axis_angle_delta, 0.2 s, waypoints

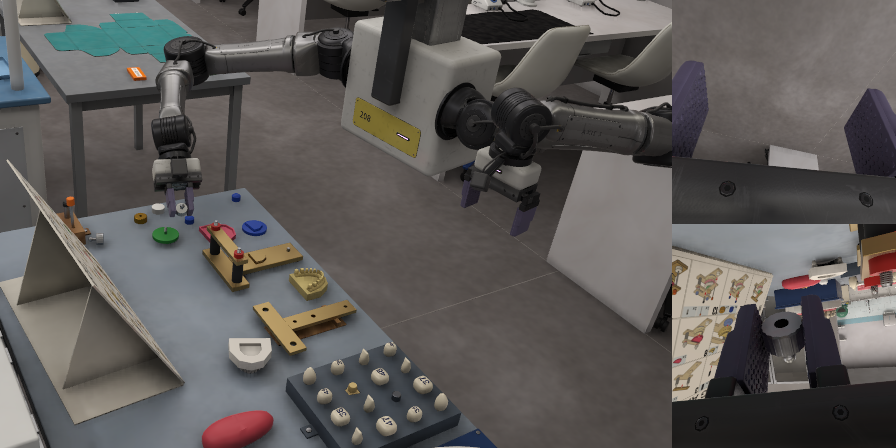R 562 -112 117, 30 71 -63, -92 39 0, 25. L 333 474 346, 0 0 -100, 0 -100 0, 94. Base. Camera 1318 1039 948, -63 -58 -52, -73 67 13

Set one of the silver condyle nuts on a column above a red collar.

right position: -2.8 2.6 1.8; rotation: 0.62 -0.15 0.77 26.3; gripper: 0.1
left position: 0.0 0.0 0.0
base: 0.0 0.0 0.0
